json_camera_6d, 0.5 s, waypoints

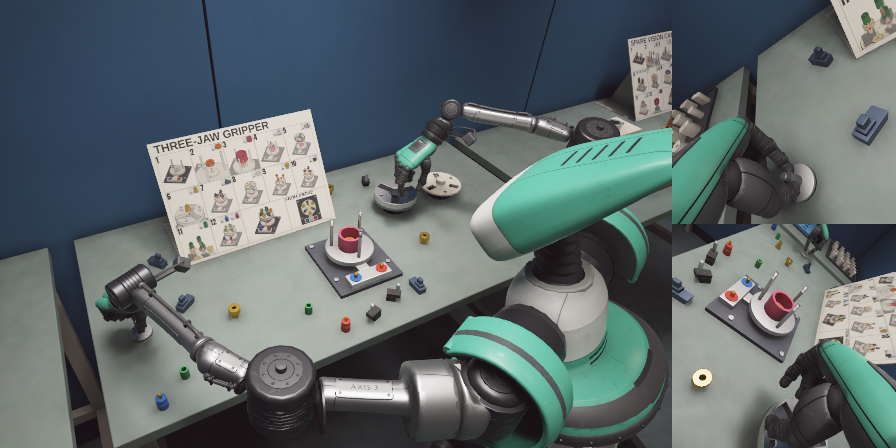R 195 -89 1293, -2 79 62, -88 28 -38, 21, tips 15 22 124, 15 71 125, 6 43 74, -10 40 66, -21 39 59. L -407 202 1019, -2 78 62, 69 46 -56, 2, tips 15 -33 124, 17 -56 126, 6 -44 66, -9 -41 58, -21 -40 53. Base. Camera 840, 2 -78 -62
{"right": {"position": [0.195, -0.089, 1.293], "rotation": [0.467, 0.553, -0.690, -0.884, 0.278, -0.376], "gripper": 0.021, "thumb": [0.015, 0.022, 0.124], "index": [0.015, 0.071, 0.125], "middle": [0.006, 0.043, 0.074], "ring": [-0.010, 0.040, 0.066], "little": [-0.021, 0.039, 0.059]}, "left": {"position": [-0.407, 0.202, 1.019], "rotation": [0.725, -0.416, 0.549, 0.688, 0.461, -0.560], "gripper": 0.002, "thumb": [0.015, -0.033, 0.124], "index": [0.017, -0.056, 0.126], "middle": [0.006, -0.044, 0.066], "ring": [-0.009, -0.041, 0.058], "little": [-0.021, -0.040, 0.053]}, "base": [0.000, 0.000, 0.000]}

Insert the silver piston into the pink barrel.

{"right": {"position": [0.195, -0.090, 1.293], "rotation": [0.467, 0.553, -0.690, -0.884, 0.278, -0.376], "gripper": 0.021, "thumb": [0.015, 0.022, 0.124], "index": [0.015, 0.071, 0.125], "middle": [0.006, 0.043, 0.074], "ring": [-0.010, 0.040, 0.066], "little": [-0.021, 0.039, 0.059]}, "left": {"position": [-0.336, 0.130, 1.014], "rotation": [0.793, -0.364, 0.489, 0.609, 0.503, -0.613], "gripper": 0.000, "thumb": [0.017, -0.048, 0.119], "index": [0.018, -0.042, 0.120], "middle": [0.006, -0.045, 0.063], "ring": [-0.010, -0.042, 0.057], "little": [-0.021, -0.042, 0.051]}, "base": [0.000, 0.000, 0.000]}
